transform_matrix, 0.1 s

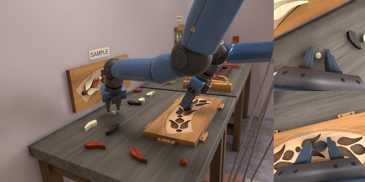R 341 -108 50, 49 -3 -87, -5 -100 0, 44. L 625 12 32, 40 -35 -85, -65 -76 0, 33. Base. Camera 68 689 366, 51 -81 -30, -85 -52 -7
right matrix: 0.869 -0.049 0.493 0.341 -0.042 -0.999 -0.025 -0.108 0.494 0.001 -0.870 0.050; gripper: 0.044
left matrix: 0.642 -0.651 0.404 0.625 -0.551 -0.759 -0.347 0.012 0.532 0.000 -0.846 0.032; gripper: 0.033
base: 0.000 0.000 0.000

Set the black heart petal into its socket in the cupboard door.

right matrix: 0.867 -0.049 0.495 0.341 -0.039 -0.999 -0.030 -0.108 0.496 0.007 -0.868 0.043; gripper: 0.034
left matrix: 0.642 -0.651 0.404 0.626 -0.551 -0.759 -0.347 0.013 0.532 0.000 -0.847 0.026
